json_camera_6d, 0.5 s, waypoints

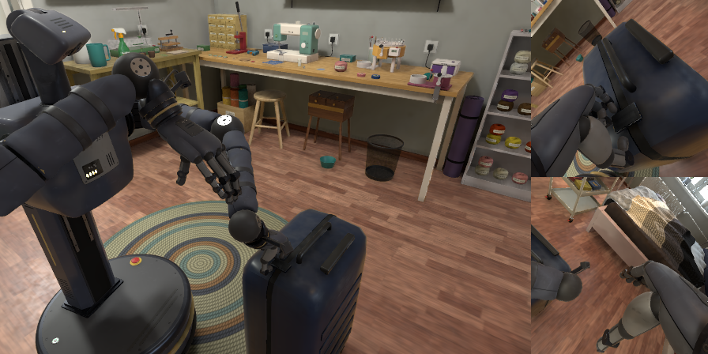R -108 16 615, 1 87 49, 93 18 -33, 96, tips 15 -12 123, 21 106 124, 4 106 125, -13 107 122, -28 104 102. L 27 241 901, 0 87 49, -58 40 -71, 26, tips 16 -19 106, 16 -75 108, 6 -44 75, -10 -40 66, -21 -39 60. Camera 1268, -1 -87 -49
{"right": {"position": [-0.108, 0.016, 0.615], "rotation": [0.373, -0.460, 0.806, 0.928, 0.177, -0.328], "gripper": 0.096, "thumb": [0.015, -0.012, 0.123], "index": [0.021, 0.106, 0.124], "middle": [0.004, 0.106, 0.125], "ring": [-0.013, 0.107, 0.122], "little": [-0.028, 0.104, 0.102]}, "left": {"position": [0.027, 0.241, 0.901], "rotation": [0.813, 0.287, -0.506, -0.582, 0.402, -0.707], "gripper": 0.026, "thumb": [0.016, -0.019, 0.106], "index": [0.016, -0.075, 0.108], "middle": [0.006, -0.044, 0.075], "ring": [-0.010, -0.040, 0.066], "little": [-0.021, -0.039, 0.060]}}

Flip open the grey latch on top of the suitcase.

{"right": {"position": [-0.108, 0.014, 0.615], "rotation": [0.372, -0.459, 0.807, 0.928, 0.177, -0.328], "gripper": 0.096, "thumb": [0.015, -0.012, 0.123], "index": [0.021, 0.106, 0.124], "middle": [0.004, 0.106, 0.125], "ring": [-0.013, 0.107, 0.122], "little": [-0.028, 0.104, 0.102]}, "left": {"position": [0.028, 0.250, 0.905], "rotation": [0.805, 0.285, -0.520, -0.593, 0.400, -0.699], "gripper": 0.022, "thumb": [0.016, -0.022, 0.106], "index": [0.016, -0.072, 0.107], "middle": [0.006, -0.044, 0.075], "ring": [-0.010, -0.040, 0.066], "little": [-0.021, -0.039, 0.060]}}
